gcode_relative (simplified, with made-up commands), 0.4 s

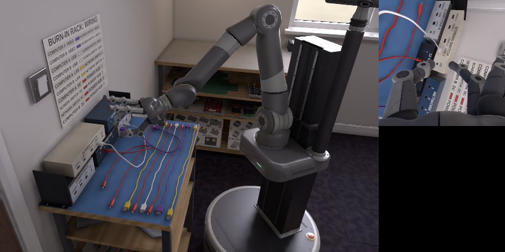R 660 -125 147, 91 0 -41, 40 7 91, 32, tips 0 -29 176, 30 123 159, 0 27 178, -30 125 157. Base. Camera 811 856 756, -34 -78 -52, -92 38 3

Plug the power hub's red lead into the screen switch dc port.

G91 G1 X5.2 Y3.5 Z0.7 A-5.9 B12.5 C-1.2 S33.1
